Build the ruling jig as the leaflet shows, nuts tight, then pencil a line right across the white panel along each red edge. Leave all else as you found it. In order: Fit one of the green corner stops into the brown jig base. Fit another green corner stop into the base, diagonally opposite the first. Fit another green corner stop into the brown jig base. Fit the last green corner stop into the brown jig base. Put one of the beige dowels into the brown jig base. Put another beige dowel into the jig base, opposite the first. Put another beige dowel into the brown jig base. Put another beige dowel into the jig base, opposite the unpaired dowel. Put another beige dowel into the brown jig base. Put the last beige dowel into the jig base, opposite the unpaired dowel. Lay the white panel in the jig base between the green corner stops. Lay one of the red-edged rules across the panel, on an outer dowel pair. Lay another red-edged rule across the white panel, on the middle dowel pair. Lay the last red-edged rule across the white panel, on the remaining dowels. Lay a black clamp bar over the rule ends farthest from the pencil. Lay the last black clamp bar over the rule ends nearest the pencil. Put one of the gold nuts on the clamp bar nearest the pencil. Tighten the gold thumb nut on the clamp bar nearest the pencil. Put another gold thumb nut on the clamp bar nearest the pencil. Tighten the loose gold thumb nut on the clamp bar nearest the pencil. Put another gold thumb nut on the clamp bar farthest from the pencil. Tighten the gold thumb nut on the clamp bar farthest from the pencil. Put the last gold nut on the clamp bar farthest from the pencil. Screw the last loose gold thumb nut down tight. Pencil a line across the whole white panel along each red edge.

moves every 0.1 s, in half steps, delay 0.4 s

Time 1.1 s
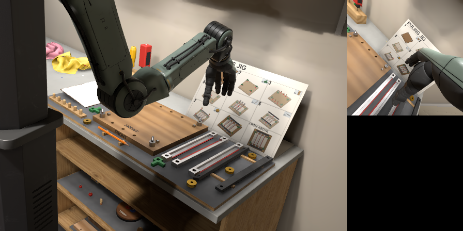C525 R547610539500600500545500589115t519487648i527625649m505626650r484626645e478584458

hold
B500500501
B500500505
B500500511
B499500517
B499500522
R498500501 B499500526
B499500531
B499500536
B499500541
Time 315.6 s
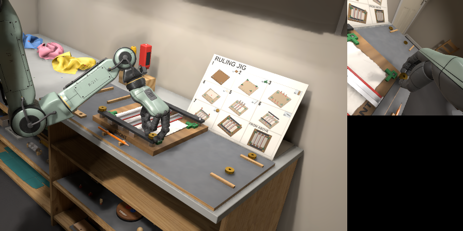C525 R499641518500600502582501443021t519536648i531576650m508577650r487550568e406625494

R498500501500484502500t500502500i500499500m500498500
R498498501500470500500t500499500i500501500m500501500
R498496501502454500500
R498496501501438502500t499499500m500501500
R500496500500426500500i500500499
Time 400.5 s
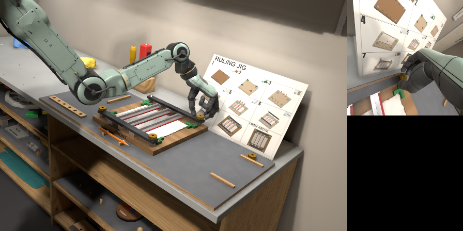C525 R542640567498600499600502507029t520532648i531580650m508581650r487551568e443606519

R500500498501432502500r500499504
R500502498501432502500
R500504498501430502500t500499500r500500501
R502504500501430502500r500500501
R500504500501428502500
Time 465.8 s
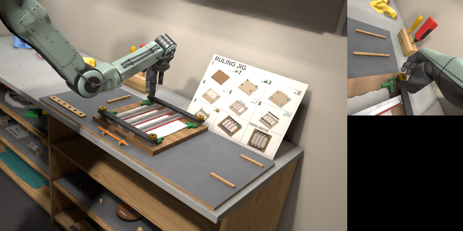C525 R492640611501600499478502597031t520531648i531581650m508581650r487548579e441603529

hold
hold
Ri500499500m500499500
R500502500498504500500t500503501i500496500m500496500
R500502498498508500500t500504501i500495500m500495500
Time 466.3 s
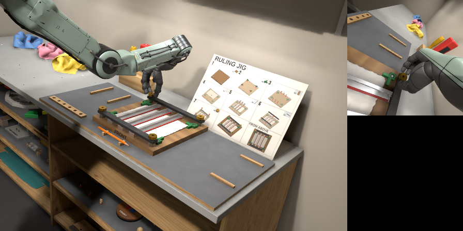C525 R493641611501600499432501574031t520531648i531581650m508581650r487548579e451589537

R500500498500512500500t500504500i500495500m500495500
R500498500500518500500t500502499i500499499m500499499
R500500500500532500500t501505498i499498499m500497498r500500499
R500500500500546500500t501510498i499496499m499495498r500500496
R500500500500560500500t501511497i499495499
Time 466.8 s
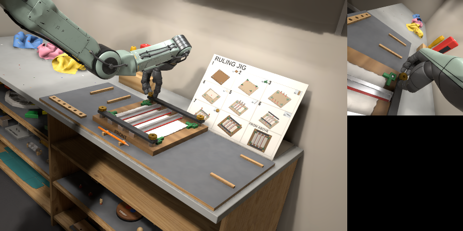C525 R492641611501600498434502576026t520533649i531578650m508578650r487548579e451590536

R498500500500572500500t501511497m500494498r500500496
R498500500502578499500t501512497i499493498m500494498r500500497
R500500500500576498500r500500497
R500500500500574500500r500501497
R498500500500574500500t502511497r500501497
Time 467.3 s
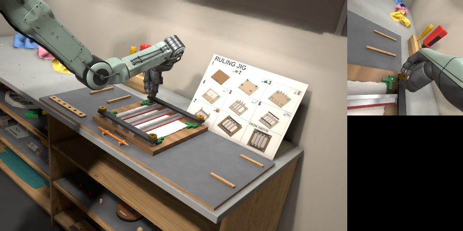C525 R492641611500600498466502594022t519536648i531576650m508577650r487548576e444600531

R498500500500572498500
R500500500499572498500r500501497
R500500500498572500500
R498500500498570500500
R498500500498570500500r500502499
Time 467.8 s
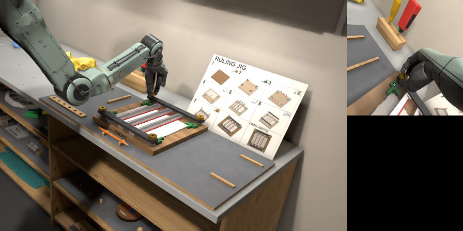C525 R492641611498600499536501593021t519536648i531576650m508577650r487549571e429611524

R500498500500572500500
R500498502498574500500
R500500502498576500500
R500500502498578500500
R500498502498578500500
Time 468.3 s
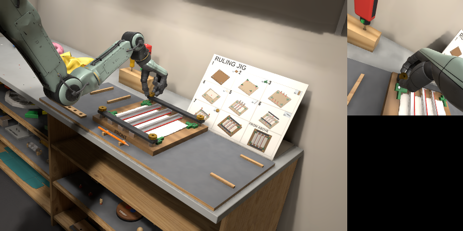C525 R492641611498600500587502550021t519536648i531576650m508577650r487550568e421613527

R500498500498580500500
R500498500500580500500
R500498500500574502500
R500498500498562501500
R500498500498536501500
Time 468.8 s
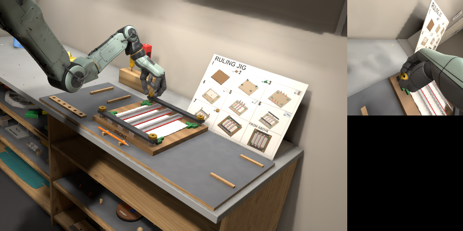C525 R492641612499600501598502479021t519536648i531576650m508577650r487552568e422605540

hold
Rt502509498i499495498m500495498
Rt501507499i499496499m500496499
Rt501505499i499497499m500497499
R498498500500494500500t500502500i500499500m500499500
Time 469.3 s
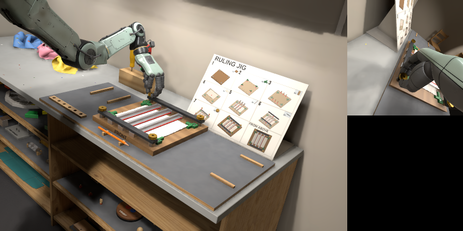C525 R492641612499600501569501427021t519536648i531576650m508576650r487552568e428590555

R498498500500484500500t500500499i501500500m500500499
R498496500500468500500i500501500m500501500
R498496500502454500500t499499500
R500496500502438500500i499501500m500501500
R500496500500426498500t500497500i500501499m500503499
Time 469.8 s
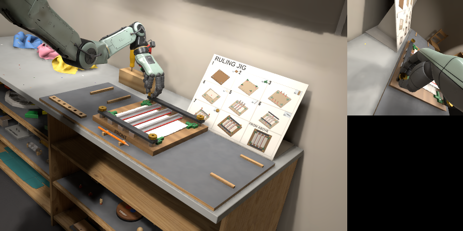C525 R492641612499600501570501428022t520535649i531576650m508577650r487552568e428590554

R500498500500422498500t500498500
R500502498500424500500i500502500m500502500r500499501
R500502498502424500500r500498506
R500502498502424500500
R500500498502426500500r500499507
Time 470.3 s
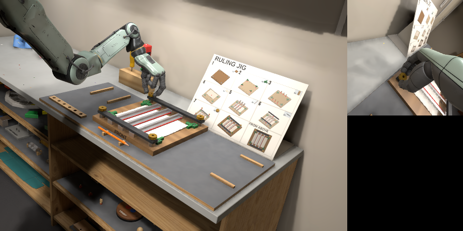C525 R492640612498600501595502470026t519533648i531579650m508579650r487552568e422603543

R500500498502428500500r500499506
R500500498502430500500r500499505
R500502498501430502500r500499503
R502502499501428502500t500499500
R502502499502428500500r500500501
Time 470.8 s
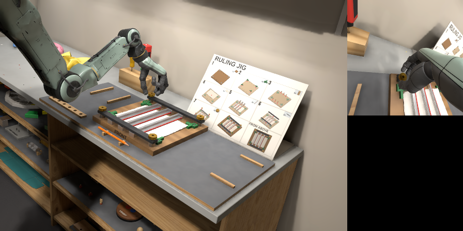C525 R492640611499600499591502541030t519532648i531581650m508581650r487550574e421612529

R502500499500430502500
R502500500500428502500
R502500500501426502500
R500502498501426504500
R502502499499424504500
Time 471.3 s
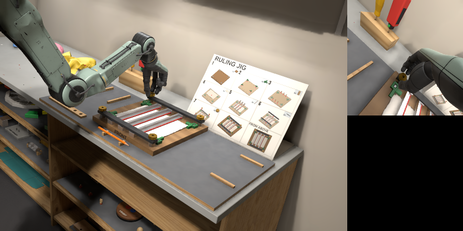C525 R492640611500600499545501589031t519531648i531581650m508581650r487548579e427612524

R502502500500422502500
R500502500500424502500
R500502500500432502500
R500500500500454502500
hold
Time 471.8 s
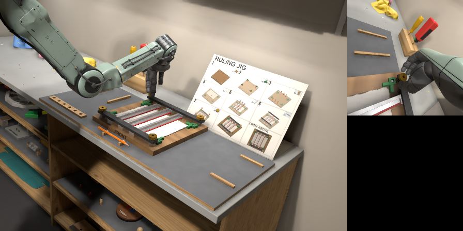C525 R492640611501600499476502597031t519531648i531581650m508581650r487549580e441602529

hold
hold
R500500500500502500500
R502502500500506500500t500504500i500496500m500496500
R500500500500512500500t500505500
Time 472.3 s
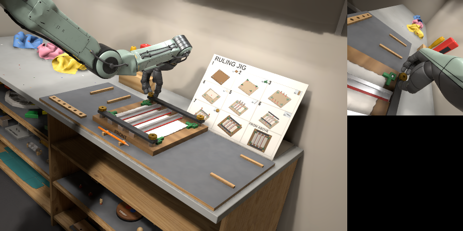C525 R492641611501600499432501574031t519531648i531581650m508581650r487549580e451589537

R500500500500518500500i500495500m500495500
R500500500500532500500t500504500
R500500498500546500500t501503499i500499499m500499499r500500499
R500500498500562500500t502508498i499497499m500497499r500500497
R500500500500574500500t502512497i499495499m500495498r500500496
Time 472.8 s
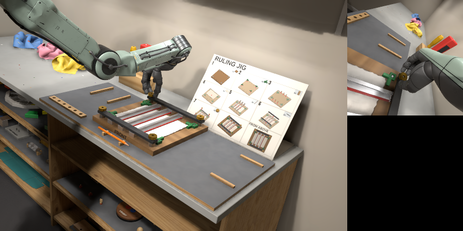C525 R493641611501600499435501576027t519533648i531579650m508579650r487549580e450591536

R498500500500576500500t502510498i499494499
R498500500500576498500t501511497i499493498m500494498r500500497
R498500501500576498500i499493498m500493498r500500497
R498500501500574500500r500500497
R498500500500572500500t502512497r500501497
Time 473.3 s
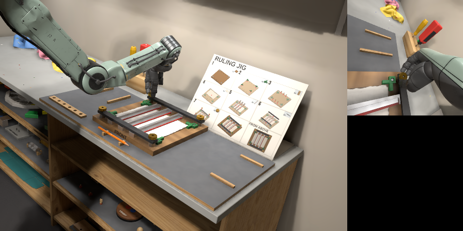C525 R493641611500600498480502598022t519536648i531577650m508577650r487549577e441603528

R498500500498570500500r500501497
R498500501499570498500
R498500501499570498500r500501497
R500500502498572500500
R500500502498572500500
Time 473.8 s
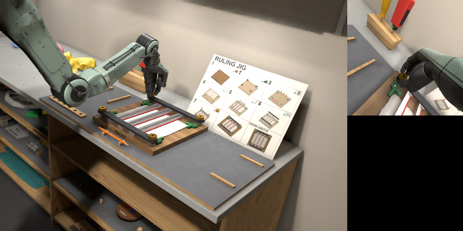C525 R492641611498600499543501590021t519536648i531576650m508577650r487549573e427612524

R500500502498572500500r500501499
R500500502498574500500
R500500502498578500500
R500500502498580501500
R500500502498580501500
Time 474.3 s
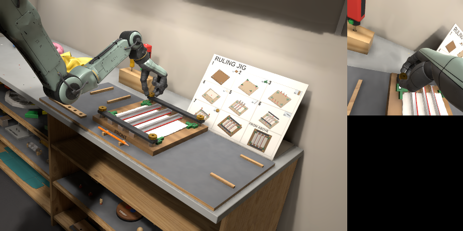C525 R492641611498600500590502543021t519536648i531576650m508576650r487550569e421612529

R500498502496580501500
R500498502498574501500
R500498502498564501500
R500498500498538501500
R500498500498512501500t504512497
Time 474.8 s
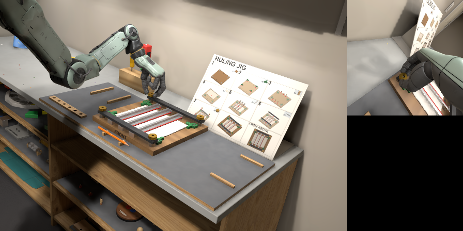C525 R492641611498600502596502472021t519536648i531576650m508576650r487551568e423603543

hold
Rt503508498i499496499m499496498
Rt501506499i499497499m499497499
R500498502500494500500t500502500i500499500m500499500
R500498502500486500500t499500500i501500500m501500500
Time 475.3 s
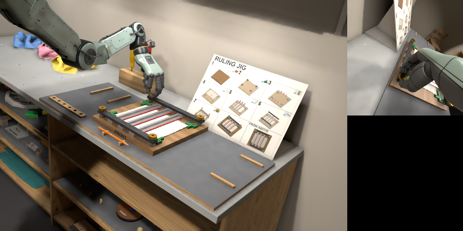C525 R492641612500600502568502427021t519536648i531576650m508576650r487551568e428590554

R500498500500472500500i500501500m501501500
R500498500500456500500t500499500
R498496500500440500500i500501500m500501500
R498496500500428500500t500497500i500503500m500503500
R499498498500422500500m500503499
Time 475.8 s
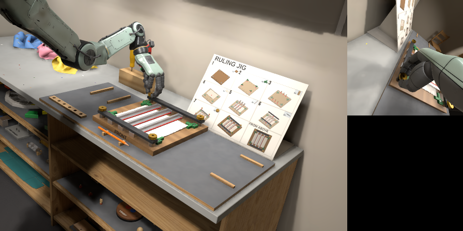C525 R492641612499600501571502430023t520535649i531577650m508577650r487551568e427592553

R500502498500422500500
R500502498502424500500r500498505
R500502498502426500500r500497508
R500502498502426500500r500497508
R500500498502428500500r500499506
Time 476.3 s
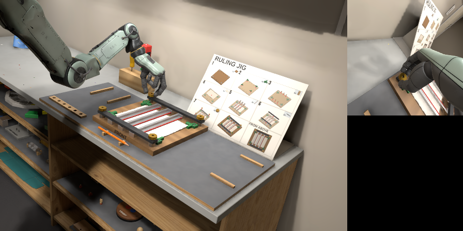C525 R492640612498600500598502482029t519532649i531580650m509580650r487551568e422605540

R500500498502430500500r500500504
R500502498501428502500
R502502499501428502500
R502502500501428502500r500500501
R500502500501428502500
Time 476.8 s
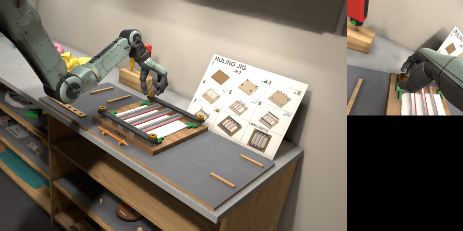C525 R492640611499600499586501551031t519531649i531581650m509582649r487548577e422612527

R500500498500428502500
R502500499500428502500
R502500500501426502500
R502502499499424504500
R500504498499422504500
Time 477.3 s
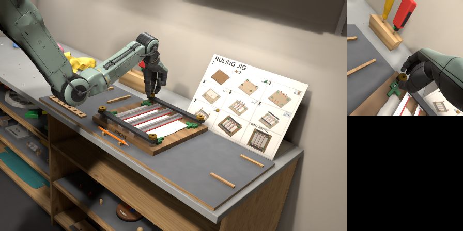C525 R492640611500600499534501594031t519531649i531581650m509582649r487548580e429611524

R500502500500424502500
R500502500500430502500
R500500500500452502500
R500500500500480502500
hold
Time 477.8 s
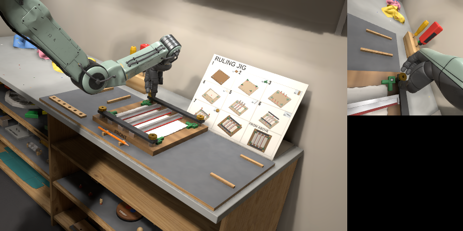C525 R493641611501600499464502593031t519531649i531581650m509582649r487548580e444600530

hold
R500500498500502500500t500502500i500497500m500499500
R500500498500506500500t500505500i500494500m500496500
R500500500500512500500t500505500
R500500500500518500500t500504500i500499500m500496500
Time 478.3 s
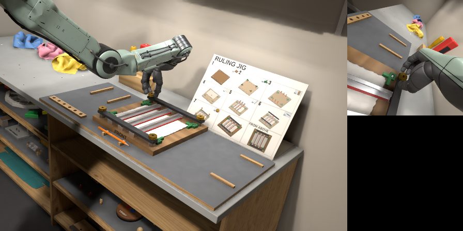C525 R493641611501600499433501574031t519531649i531581650m509582649r487548580e451589537

R500500500500532500500t500502499i499497499m499500500
R500500500500546500500t501507498i499495498m499498499r500500498
R500500500500562500500t502511497i499493498m499496498r500500496
R498500500500572500500t502512497i499492498m500495498
R498500500500576500500r500500496
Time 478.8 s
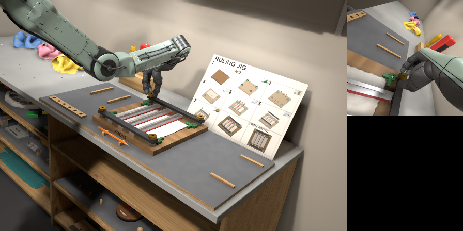C525 R493641611501600499440501580024t519535649i531577651m509578650r487548580e450592535

R498500500500576498500r500500497
R500500500500576498500r500500497
R500500500500574500500r500501497
R500500500500572500500
R500500502499570498500r500501497
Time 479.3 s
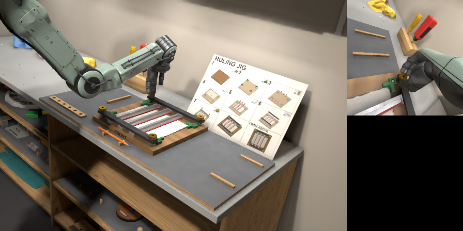C525 R492641611499600498495502600022t519536648i532576650m508578649r487548575e438606527

R500500502499570498500
R498498501500570500500t502512497r500501497
R500498502500572500500
R500500502498572500500
R500500502498574500500r500502499
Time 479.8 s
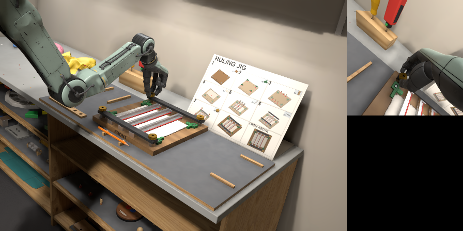C525 R492641611498600499560502580021t519536648i532576650m508577649r487549571e425613524

R500500502498576500500
R500498502498578500500
R500498500498578500500
R500500500498580500500
R502500500498580501500
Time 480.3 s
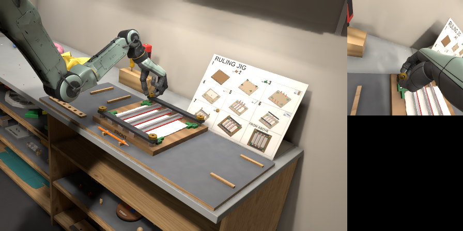C525 R492641611498600501597502523021t519536648i532576650m508577649r487551568e421611531

R502498500498574501500
R500498500498562501500
R500498498498536501500
Rt505510498i498494498m500496499
R499498498500502500500
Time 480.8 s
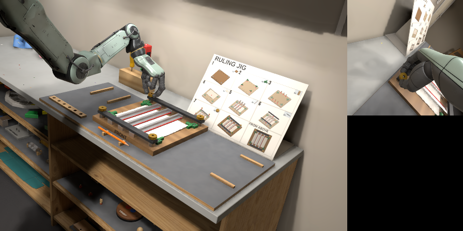C525 R492641612499600502590502457021t518536648i532576650m508578649r487552567e424599547

Rt506512497i498494498m500495498
hold
R499500498500498502500t504509498i499495499m500497499
R499500498500492502500t500502500i500499500m500499500
R499498498500484500500t499500500i500501500m500501500
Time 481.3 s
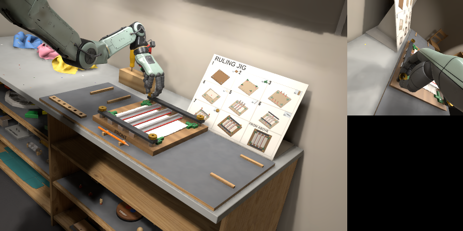C525 R492641612500600501569501427021t517536648i531575650m508578649r487552567e428590555

R499498498500470500500t499499500m500501500
R498498500500454500500i500501500m500501500
R498496500500438500500t499499500m500502500
R498496500500426500500t500497500i500503500m500503500
R500498498500420500500t500497500m500502500
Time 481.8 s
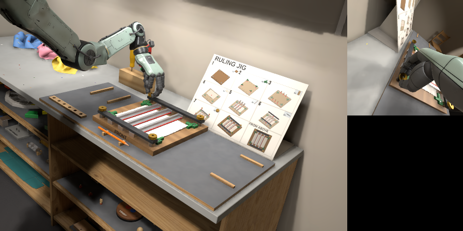C525 R492641612499600501573502431024t518535649i532576650m508578650r487552567e427592553

R500500498500420500500m499500500
R500502498502422500500t501500500i499502500m500499500r500498505
R500502498502424500500r500496508
R500500498502426500500t502500500m500500501r500497508
R500500500502428500500r500499506
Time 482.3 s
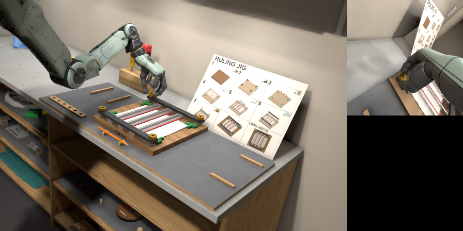C525 R492640612498600500597502477028t517532649i532579650m508581649r487552567e422605540

R500500500502430500500m500501500r500500504
R500500498502430500500r500500503
R502502499501428502500r500500502
R502504500501428502500
R502504500501428502500
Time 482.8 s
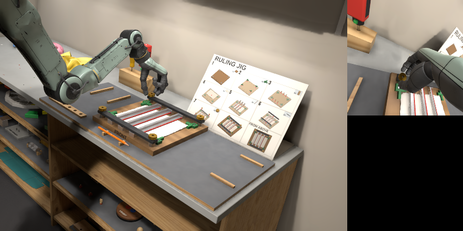C525 R492640611499600499585502553030t519531649i531581650m508581650r487548576e422612527

R502506499501428502500
R502506500501426502500
R500504500501446502500
R500500500501476502500
hold
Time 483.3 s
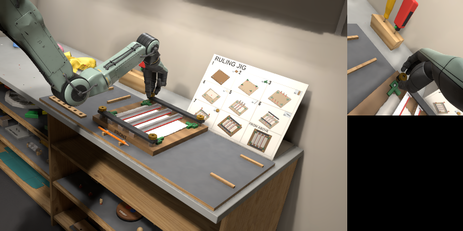C525 R492641611500600498538502592031t519531649i531581650m508581650r487548579e430611524

hold
Ri500498500
R502500500500504500500t500504500i500495500m500496500
R500498500500508500500t500505500i500494500m500495500
R498498500500512500500t500505500i500494500m500495500
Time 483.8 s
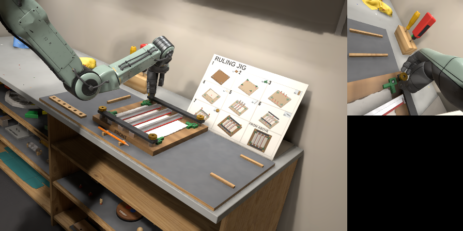C525 R492642611500600499494501600031t519531649i531581650m508581650r487548579e437606526

R500500500500520500500t500501500i500499499m500495500
R500500500500540500500t501506498i499495498m500497498
R498500500500560500500t502518495i498490497m500493497r500500497
R498500500500568500500t504529490i498484495m499487494r500500496
R500498500500568500500t506531489i498484495m499486494
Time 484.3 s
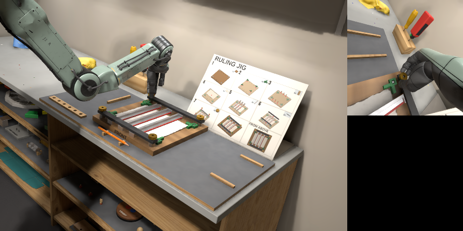C525 R492641611500600499498501600024t519534649i531577651m508578650r487548579e436607526

R500498500498568500500i497484495m499485494r500500497
R500498500499566498500t509530489r500500497
R500498500499566498500t511530489r500500497
R502498499500564500500r500501497
R502498499500540500500t513530489m499484493r500501497
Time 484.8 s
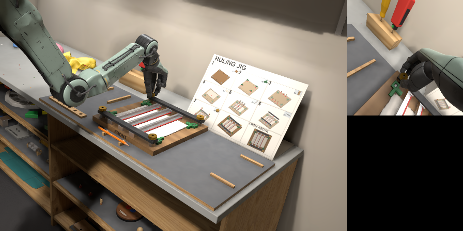C525 R492642611498600499550502587019t515537648i532574650m508577649r487549576e427612524

hold
R501498496498504500500t515530489r500501497
hold
hold
R500498498500500500500t516530489r500502499
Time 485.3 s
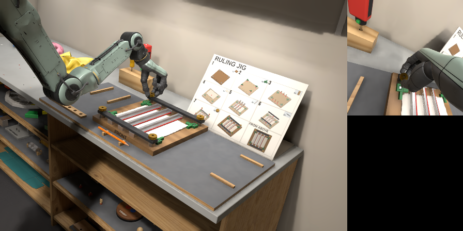C525 R492641612498600500587501550019t513537648i531573650m508577650r487549572e421613527

hold
Rt517530489
hold
R500500500500500500500
Rt516531488i497485494
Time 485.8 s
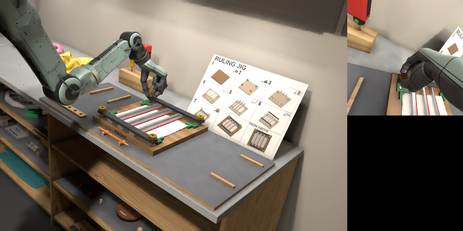C525 R492641612499600500588501548019t513537648i531573650m508577650r487551568e421613527

hold
hold
Rt515530489
R502498499500500500500t508515496i498493498m500492497
R502498499498498500500t499500500i499500500m500499500
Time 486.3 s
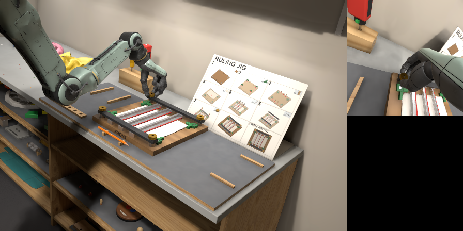C525 R492642611499600500587501549019t516537648i532573650m508577650r487552568e421613527

R502498499498496500500t499500500i500501500m500501500
R502498499500494500500t500500499
R501498496500494500500t501500500i500501500m500501500
R500496498500494500500t501500500i500501500m500502500
R500484500t501495500i500505500m500505500r500499501
R500470494t502494500i499508499m500505500r500498505
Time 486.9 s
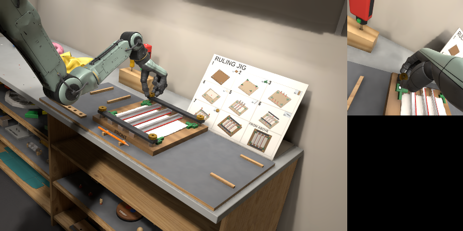C525 R492641612499600500586501551022t515535648i532574650m508578650r487552568e421613527

R500464459503494497500t503496500i499506500m500503500r500497508
R500466418506488491500m501500500r500497508
R501478387509482490500i499500500m500499500r500499506
R501488372509480488500t501501500r500500504
R502502369509480488500
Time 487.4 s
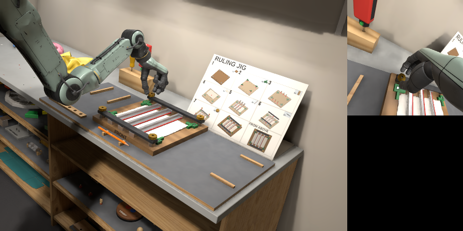C525 R492638611499600500584501555032t517531648i532580650m508583650r487551569e422613527

R501514372511480490500
R500520391510482492500
R501518414506486491500
R500512451
R500506484500498500500
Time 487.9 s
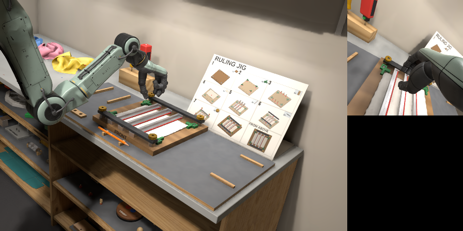C525 R493632582509599509573487567034t519530648i531583650m508583650r487549579e413622504

hold
hold
hold
hold
B497500500
